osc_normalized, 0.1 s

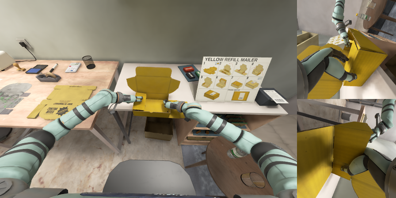R 524 -117 39, 83 4 -55, -2 100 5, 0, tips 11 34 104, 17 43 105, 3 43 104. L 502 93 72, 52 -24 -82, 0 96 -28, 48, tips 13 -12 105, 17 -70 105, 4 -75 106. Base. Head 1 47. Camera 103 2 573, 64 2 -77, 2 -100 0

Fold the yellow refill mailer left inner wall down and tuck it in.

[0.000, 0.002, 0.000, 0.000, 0.000, 0.000, 1.00, 0.000, 0.000, 0.000, 0.000, 0.000, 0.000, 0.000, 0.007, 0.007, 0.004, -0.011, -0.018, 0.042, -0.017, -0.010, 0.41, -0.004, 0.045, 0.000, 0.000, -0.033, 0.001, 0.000, 0.000, 0.000, 0.000, 0.000, 0.000, 0.000, 0.000]
